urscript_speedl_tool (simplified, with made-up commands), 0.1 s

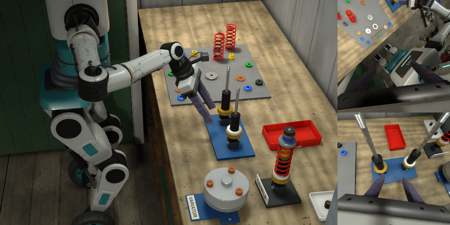R 133 1023 1294, 50 86 -9, -18 0 -98, 64. L -125 657 1784, -22 91 -36, -36 -42 -83, 128. Base. Camera 1124, 0 62 78, 100 1 0

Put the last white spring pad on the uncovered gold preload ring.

right: speedl(in_tool([-0.053, -0.231, -0.001, 0.23, 0.00, -0.43]), a=5)
right: rq_move(128)
left: speedl(in_tool([0.000, 0.000, 0.000, 0.00, 0.00, 0.00]), a=5)
left: rq_move(0)
set_base([0.000, 0.000, 0.00])
